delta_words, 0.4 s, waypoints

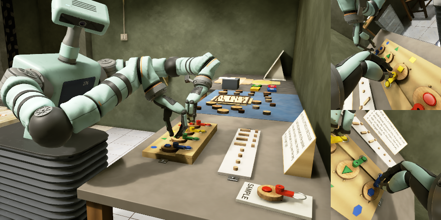R 29 249 767, 0 100 0, 94 0 -34, 4, tips 12 31 104, 20 47 105, 5 48 106. L 93 250 924, 0 100 1, 47 -1 88, 0, tips 12 -33 105, 21 -46 106, 5 -45 106. Base. Camera 1118, 0 23 97, 100 -1 0

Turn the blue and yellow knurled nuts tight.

R left 1 near 1 ccw 39 open 1t499500500i500500500m500499499 L left 2 down 5 away 1 ccw 46 close 1t501488496i498507498m500506497 B500500500
